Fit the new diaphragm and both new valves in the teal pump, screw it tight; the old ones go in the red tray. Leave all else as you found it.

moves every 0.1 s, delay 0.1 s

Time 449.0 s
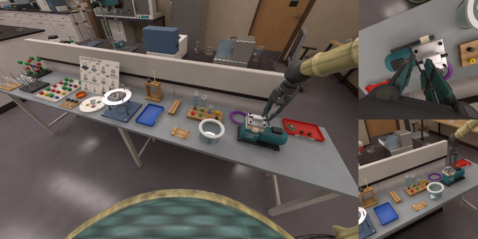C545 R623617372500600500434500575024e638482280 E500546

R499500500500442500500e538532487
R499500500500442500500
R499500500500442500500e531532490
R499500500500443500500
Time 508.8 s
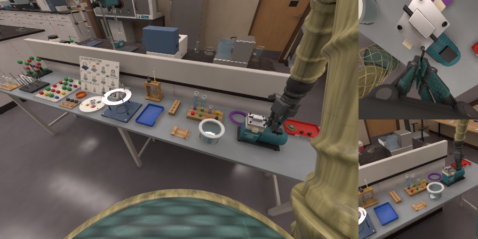C545 R619621356499600493599500488004e553473314 E500546

R483501507500554500500
R488500507500541500500
R493500505500524501500
R498499502
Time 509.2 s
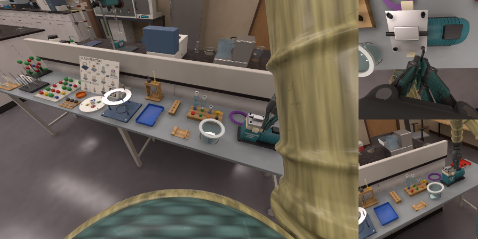C545 R614621358496600494577499436004e540480320 E500546

R500498500500499500500
hold
hold
R500499500
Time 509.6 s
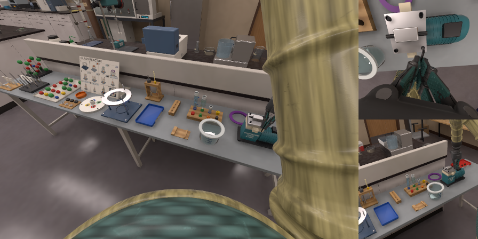C545 R614620358496600494575499434004e538481320 E500546

hold
hold
hold
R501497499501497500500
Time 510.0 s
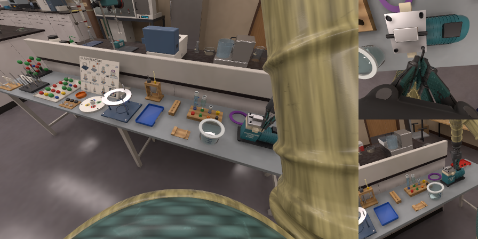C545 R614620358496600494575499434004e539481320 E500546

R502493498501492500500e507491491
R504485496500483500500e509486486
R507480495500474500500
R511485496500461500500
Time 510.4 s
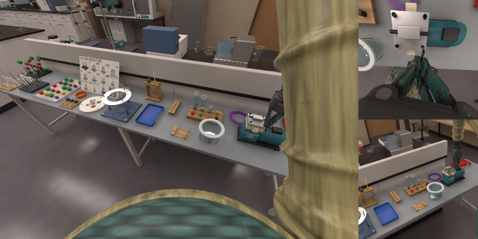C545 R615616357497600494586500449004e541477317 E500546

R515495497499449500500
R517500500499444500500
R516501504500444500500e547484480
R513500508500444500500
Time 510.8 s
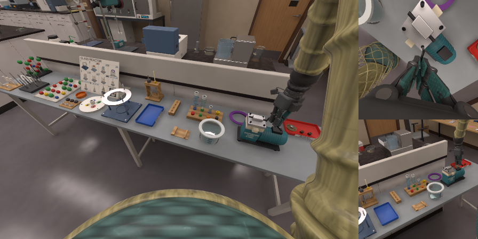C545 R622613356502600493597500522004e554469309 E500546

R510499511500443500500
R507499515500444500500
R504500518500444500500e545496483
R500500520500443500500
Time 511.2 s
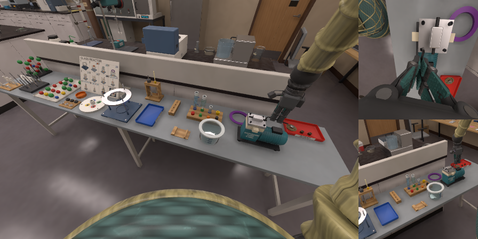C545 R626613362507600496547500588004e573465301 E500546

R496500521500444501500
R491500521500444501500
R487500521500444500500
R483499520501444500500e545508486
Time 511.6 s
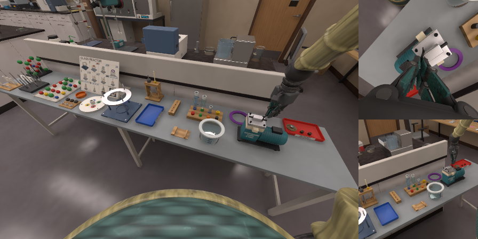C545 R624613371507600502465501594004e592465295 E500546

R480499517500443500500
R478500513500443501500
R476501511500444501500
R475500507500444501500e547520489
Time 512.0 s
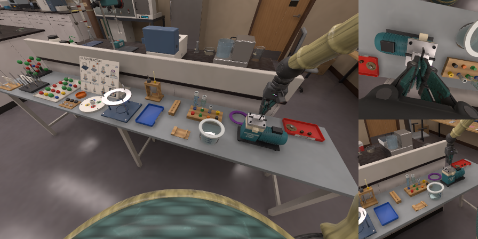C545 R615613378503600506406500535004e611469290 E500546

R475500503500444500500e548523489
R476500498500443500500e546525490
R477500495500443501500e544527491
R479500492500443501500e542529491
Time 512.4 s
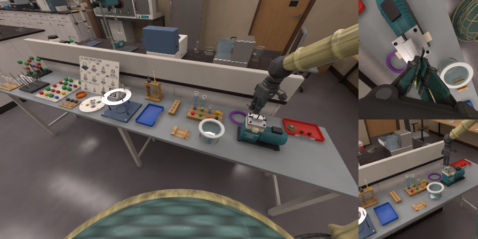C545 R603613378497600506418500443004e635482285 E500546

R483500489500444501500e540531491
R487500485499444501500e537531490
R491500483499444500500e534531491
R496500483500443500500e532531490
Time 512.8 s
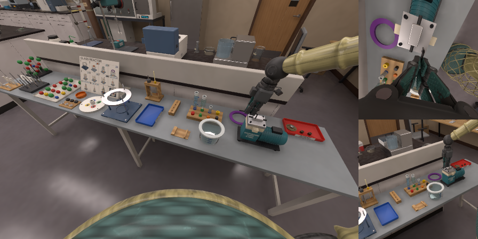C545 R598613373493600501478500402004e647491282 E500546

R500501483500443500500e530530490
R505505483499443500500e527531491
R509509485499444500500e525531492
R511510487499445500500
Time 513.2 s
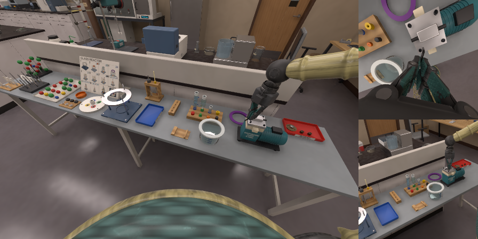C545 R599614366495600496559500419004e660504278 E500546

R513508489500446500500
R513504493500453500500
R511501496500462500500e511516494
R507500499500474500500e508512496
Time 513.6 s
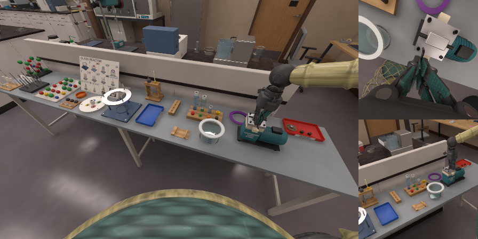C545 R605617362499600493598500481004e668515274 E500546

R504500500500484500500e504507499
R502499500499492500500
hold
hold
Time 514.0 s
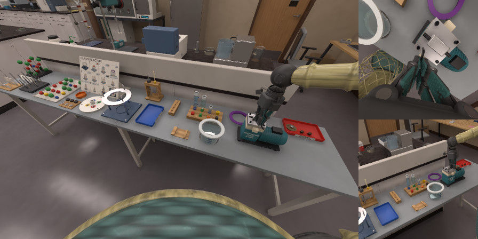C545 R607618362500600493600500502004e670519273 E500546

hold
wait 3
R495500498500498500500
R492500497499496500500
R493500498
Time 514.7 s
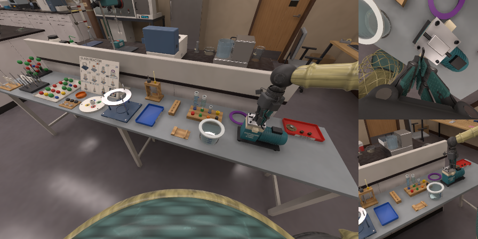C545 R606618362500600492600500503004e670519273 E500546

R496500499500499500500
hold
hold
hold
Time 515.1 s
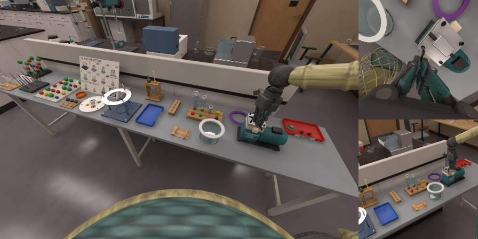C545 R604618361500600492600500506004e670518274 E500546

hold
R498501500500501499500
R498502500
R498503500500502500500
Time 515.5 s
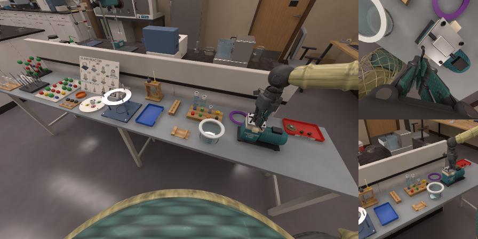C545 R604618361500600492600500505004e669518275 E500546

R498502499500503500500
R498503499500503500500
R498503500499503501500
R498503501499503501500
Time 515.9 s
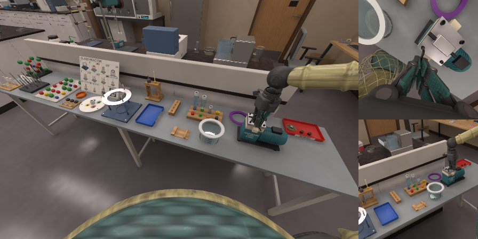C545 R604619361501600493600499501004e669517275 E500546

hold
hold
R499501500499501500500
R498499500499504500500
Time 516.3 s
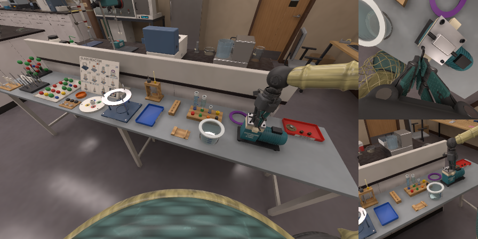C545 R603619362500600492600500498004e669517276 E500546

R496499500500509500500
R495499500500513500500
R496500501500511501500e499500501
R497501501500506501500e501502500
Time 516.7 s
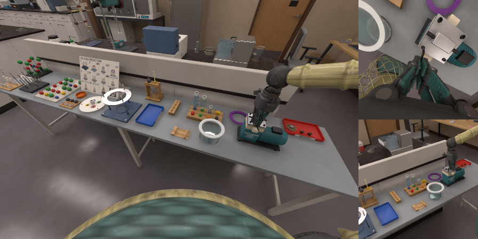C545 R602619361499600492599499486004e667515276 E500546

R498502499500503500500
R498502499500503500500
R498502500500504500500
R498502500499504500500
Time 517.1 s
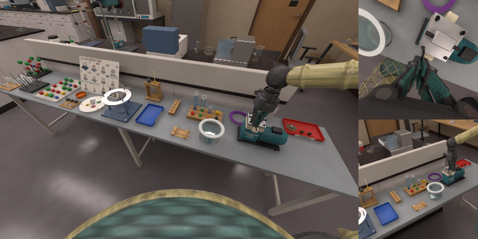C545 R601619362499600493598500479004e667515276 E500546

hold
R499500500500501500500
hold
hold
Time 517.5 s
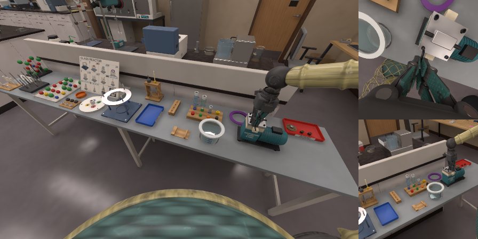C545 R601619362498600492597500475004e667514276 E500546

R499501500
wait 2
R500500500499498500500
R500498500499496501500
R500498501500497500500
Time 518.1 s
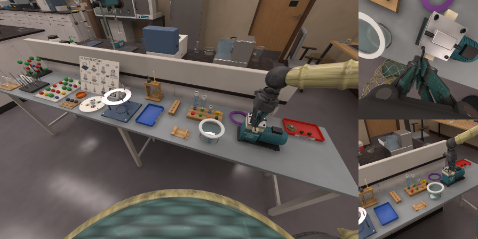C545 R601619362498600492597500476004e667514277 E500546

R500498502
R500499502501499500500
R500499502
hold
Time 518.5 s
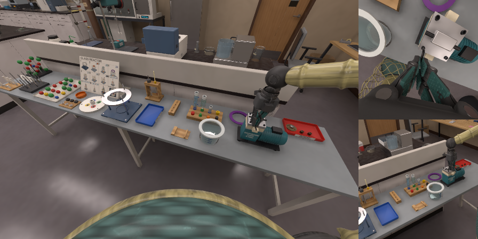C545 R602619362498600491598500478004e667515277 E500546

hold
R499500501
R498501500501504500500
R492501503501522500500e496495503
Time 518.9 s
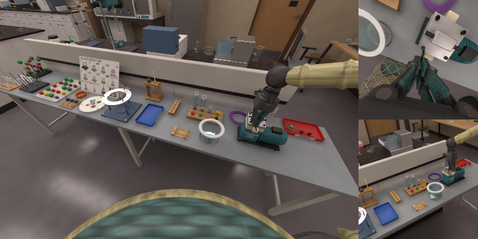C545 R601619362498600491598500479004e667515277 E500546

R487501506500542500500e489486507
R485501510500552500500e483480510
R486501513501555500500e480477510
R489501515501555500500e478476511
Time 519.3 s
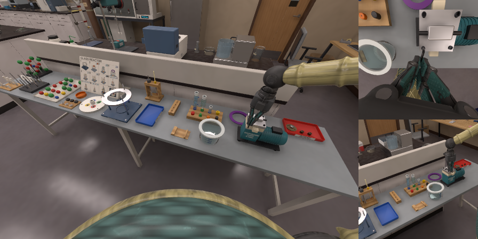C545 R597619364495600494574499432004e662509279 E500546

R493501517501555501500e476475511
R497501517501555500500e473473511
R500501518501555500500e469472511
R504501517501555500500e466471511
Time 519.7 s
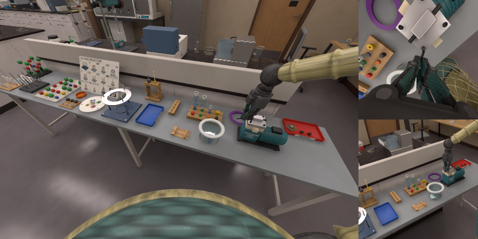C545 R594620371492600500500500400004e652498284 E500546

R507501516501555500500e463470512
R510500514501556500500e459469512
R513500512501556499500e455471512
R515500508500555499500e452473512
